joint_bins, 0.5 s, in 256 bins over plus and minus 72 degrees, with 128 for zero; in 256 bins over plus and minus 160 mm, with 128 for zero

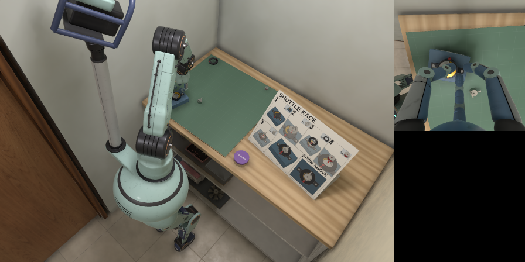R joints -30 24 115 21 26 42, 384 288 96, 5 27 -96, 86 -50 -9, 18, tips 0 -17 147, 15 9 146, -14 9 147. Torso joints 296. Base. Camera -386 -577 1281, 43 40 -81, 69 -73 0

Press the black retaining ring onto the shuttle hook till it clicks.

141 131 133 218 127 8 33 128 128 128 128 128 128 128 128 128 128 128 128 128
